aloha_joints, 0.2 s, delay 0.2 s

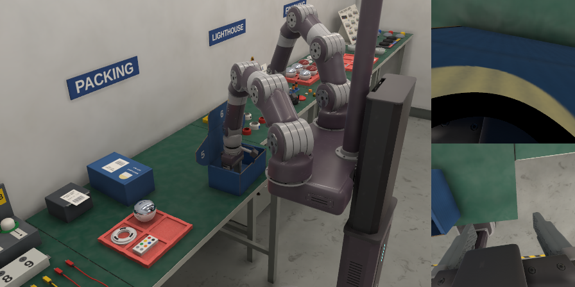R joints 30 22 27 106 0 24 -31, 364 -366 164, 1 0 -100, 2 -100 1, 94. L joints -37 53 25 81 -1 20 38, 395 -63 24, 0 0 -100, 1 -100 0, 64. Torso joints 774. Base. Camera -308 1108 911, 49 -73 -47, -84 -54 -3
[-0.645, 0.933, 0.434, 1.417, -0.010, 0.355, 0.666, 0.68, 0.527, 0.393, 0.474, 1.848, -0.002, 0.416, -0.545, 1.00, 0.774, 0.000, 0.000, 0.000]

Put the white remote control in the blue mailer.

[-0.641, 0.692, 0.405, 1.563, -0.007, 0.477, 0.668, 0.68, 0.527, 0.392, 0.474, 1.848, -0.002, 0.416, -0.545, 1.00, 0.774, 0.000, 0.000, 0.000]
